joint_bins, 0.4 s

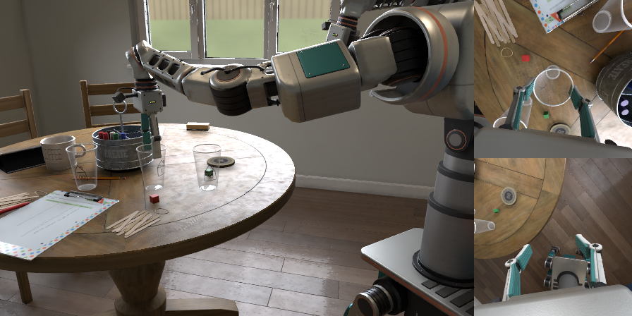R joints 120 4 -97 93 -99 88 -133, 490 91 294, 17 17 -97, 27 -96 -12, 104. L joints 68 57 -40 52 107 -128 -59, 581 691 127, -1 -1 -100, 100 -1 -1, 81. Torso joints 255. Camera -526 1022 481, 82 -47 -32, -49 -87 -1

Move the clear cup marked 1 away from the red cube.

105 118 119 146 85 76 149 184 133 130 122 151 149 109 162 140 128
